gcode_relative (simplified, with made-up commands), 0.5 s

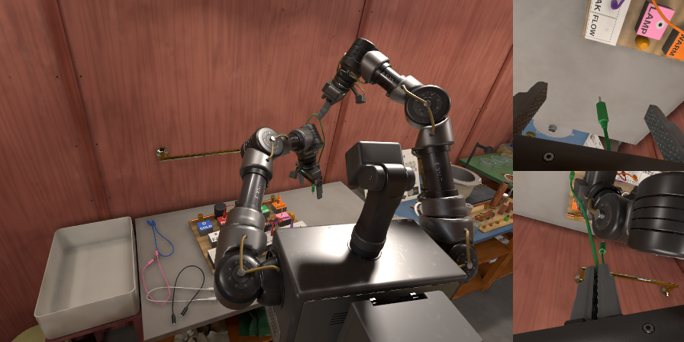R 597 -102 582, 27 28 -92, -71 70 0, 2. L 596 -118 263, 9 -28 -95, 95 31 0, 110. Camera -329 333 922, 84 -19 -51, -18 -98 7

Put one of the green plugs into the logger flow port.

T1 G91 G1 X0.0 Y0.0 Z0.0 A0.0 B0.0 C0.0 S0.3
T2 G91 G1 X6.4 Y-7.6 Z-3.4 A-6.1 B-2.1 C0.1 S70.0
